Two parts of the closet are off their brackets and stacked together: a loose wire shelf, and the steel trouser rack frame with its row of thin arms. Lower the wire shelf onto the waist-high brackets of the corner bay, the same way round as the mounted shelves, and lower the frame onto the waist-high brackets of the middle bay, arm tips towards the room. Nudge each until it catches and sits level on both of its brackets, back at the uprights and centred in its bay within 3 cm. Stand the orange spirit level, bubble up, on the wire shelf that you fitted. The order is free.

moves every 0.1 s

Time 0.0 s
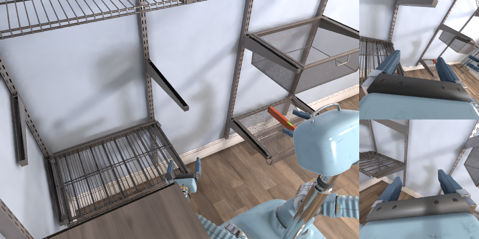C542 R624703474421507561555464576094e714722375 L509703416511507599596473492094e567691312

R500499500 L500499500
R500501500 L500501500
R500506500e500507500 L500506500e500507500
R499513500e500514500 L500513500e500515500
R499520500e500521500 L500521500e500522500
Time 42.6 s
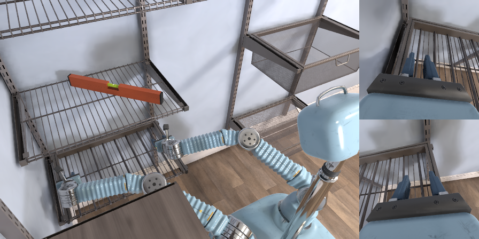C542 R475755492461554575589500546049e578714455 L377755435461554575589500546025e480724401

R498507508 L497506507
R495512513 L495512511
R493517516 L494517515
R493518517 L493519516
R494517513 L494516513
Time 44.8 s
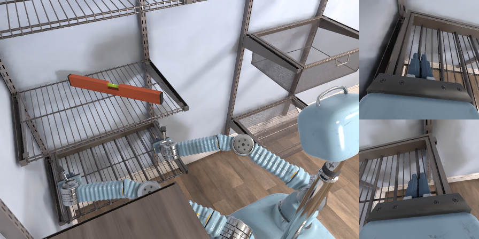C542 R471767500461553575589500546008e574724455 L373766443461553575589500546008e476733398

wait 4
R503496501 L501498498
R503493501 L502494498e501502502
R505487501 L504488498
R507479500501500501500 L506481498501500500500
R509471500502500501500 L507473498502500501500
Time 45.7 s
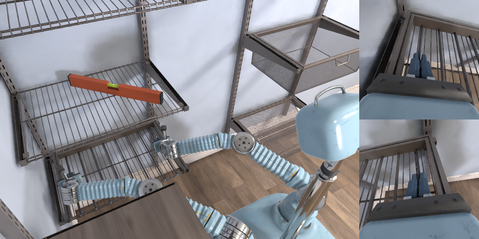C542 R472766500461555574589500546008e575722456 L374765443462555575589499546008e477732400

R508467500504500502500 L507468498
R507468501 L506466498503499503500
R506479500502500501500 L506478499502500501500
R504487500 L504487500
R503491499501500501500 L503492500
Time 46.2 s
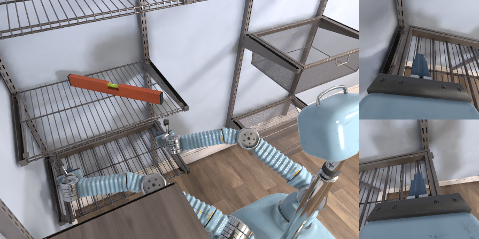C542 R475753500460551576589500546000e578716457 L376754442461551577589499546000e479726402

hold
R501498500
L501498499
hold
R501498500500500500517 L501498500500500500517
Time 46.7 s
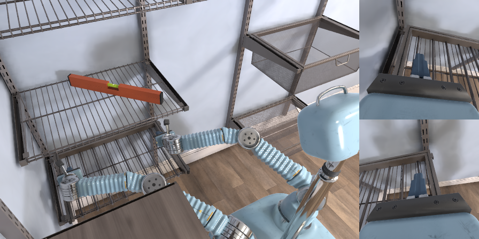C542 R475753500460550577589500546000e578715457 L376753443461551577589499546000e480725402

R501501500 L501500502
R500505501499500500500 L499504503499500500500
R498513502498500499500 L497511506498500500500
R496519503498501499500 L494518509498500499500
R496523503498501499500 L493522511498500499500
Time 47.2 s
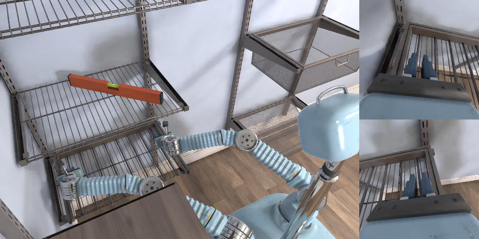C542 R473759501461552576589500546017e577718456 L374759446462553575589500546017e478729400

R496522503498500499500 L493521510498500499500
R498517503 L497517507498500500500
R499512502 L499512503
R501507501 L501507502
R501504500 L501503501
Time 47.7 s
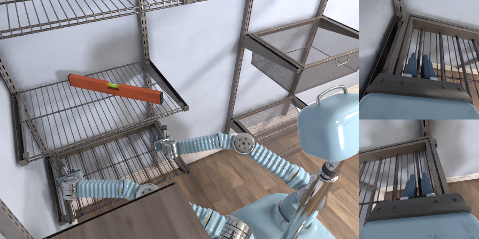C542 R472767502461554575589500546017e575723456 L372767448462555574589500546017e475735396

hold
hold
R501500500500501500483 L501500499500500500483
hold
hold
hold
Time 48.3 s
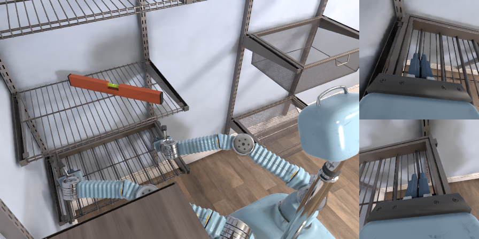C542 R472767502461554575589500546008e574724456 L372766448462555575589500546008e474735395

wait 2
R502497500 L503498499
R503494500 L503495499
R505488500500500500500 L505489499
R506481500 L507482499
R508472500 L508473498
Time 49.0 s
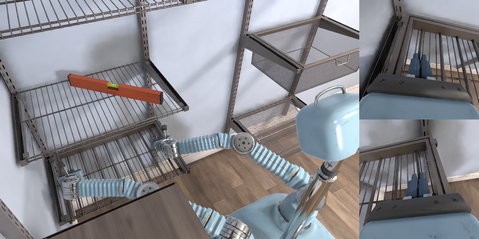C542 R473766502462555574589500546008e575722456 L373766449462556574589500546008e476733397

R508467499 L508468498
R508468498502500502500 L508467497502500502500e506489508
R507473499 L507472497e505491506
R505478499 L505478498
R503485499502500501500 L504485498
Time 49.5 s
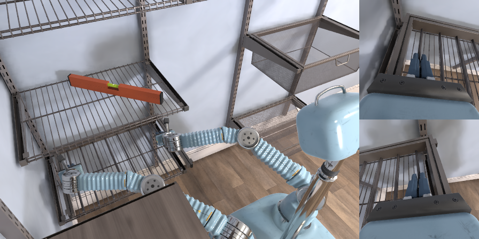C542 R475755502461555574589500546008e579716457 L376755448462556574589500546008e479727401

R502490499
hold
L502494499502500501500
hold
hold
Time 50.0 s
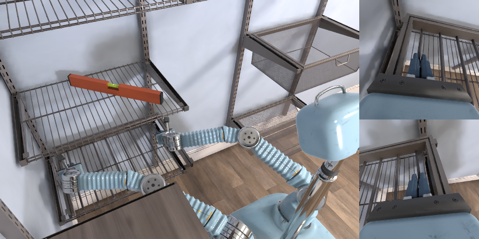C542 R475753502461554575589500546008e579715457 L376754448462555574589500546008e479726401

L502494499
hold
hold
L503494499
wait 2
L502493499502500501500
R502495498
